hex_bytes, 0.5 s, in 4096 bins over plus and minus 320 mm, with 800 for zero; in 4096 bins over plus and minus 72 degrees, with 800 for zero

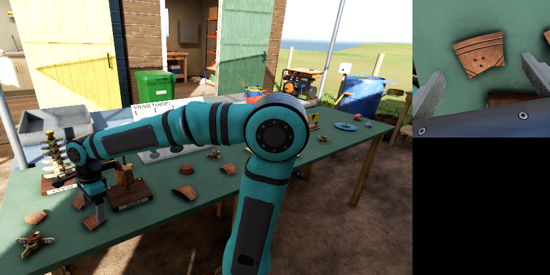R -360 547 591, -5 100 -5, -73 0 69, 97. Base. Camera 599, 1 41 91, 100 -3 0

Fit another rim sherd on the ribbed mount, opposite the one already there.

7FB8008958008008001D3800800800
